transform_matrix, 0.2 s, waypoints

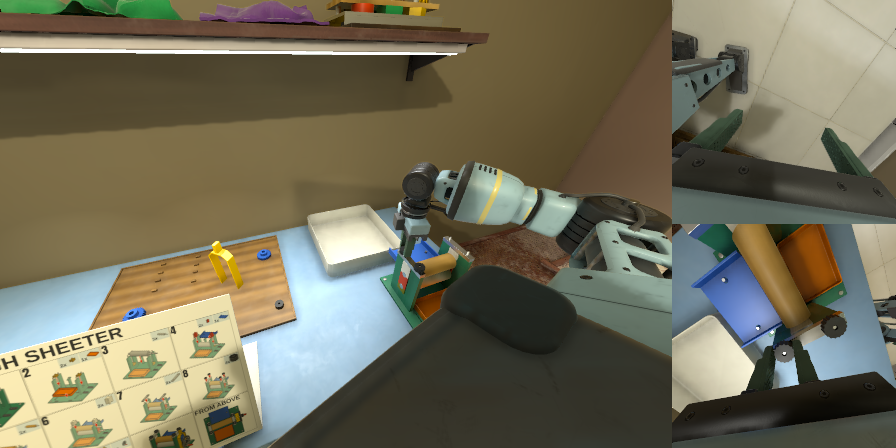R 380 -481 1013, -1 -1 -100, -85 53 0, 26. L 14 323 417, -1 0 -100, 2 100 0, 110. Base. Camera 101 -50 1446, 67 -46 -59, -57 -82 0
right matrix: -0.526 -0.850 -0.009 0.380 -0.850 0.526 -0.011 -0.481 0.014 0.002 -1.000 1.013; gripper: 0.026
left matrix: -1.000 0.017 -0.009 0.014 0.017 1.000 -0.004 0.323 0.009 -0.004 -1.000 0.417; gripper: 0.110
base: 0.000 0.000 0.000

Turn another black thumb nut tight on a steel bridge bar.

right matrix: -0.525 -0.851 -0.004 0.380 -0.851 0.525 -0.004 -0.478 0.005 0.001 -1.000 1.013; gripper: 0.016
left matrix: -1.000 0.017 -0.009 0.014 0.017 1.000 -0.005 0.323 0.009 -0.005 -1.000 0.417
